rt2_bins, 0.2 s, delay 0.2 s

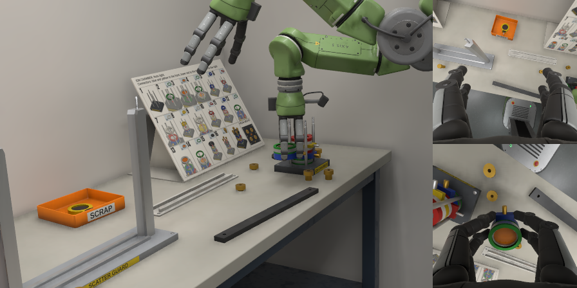R 469 -6 83, 0 0 -100, -50 87 0, 26, tips 18 -21 146, 18 21 146, -18 33 146, -18 -33 147. L 468 321 348, 47 8 -88, 17 -99 0, 126, tips 18 74 147, 18 -74 147, -18 -74 147, -18 74 147. Base. Camera -234 1352 478, 55 -80 -23, -83 -55 -5

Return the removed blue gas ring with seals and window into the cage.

0 131 113 147 128 127 104 232 128 128 128 128 128 128 128 128 128 128 128 128 128 128 128 128 128 128 0 128 128 128 128 128 128 128 128 128 128 128 128 128 128 128
